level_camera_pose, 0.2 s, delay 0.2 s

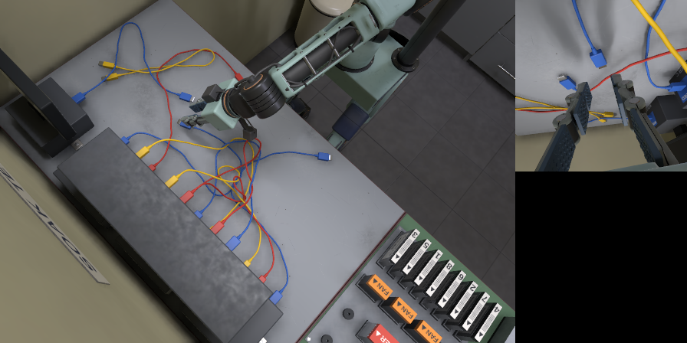R -58 884 448, -52 82 25, -44 0 -90, 30. Base. Camera 1786, 11 94 32, 99 -12 0
R486721362448582525456500410030 B500500500

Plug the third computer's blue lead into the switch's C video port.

R482732363446582520466500406030
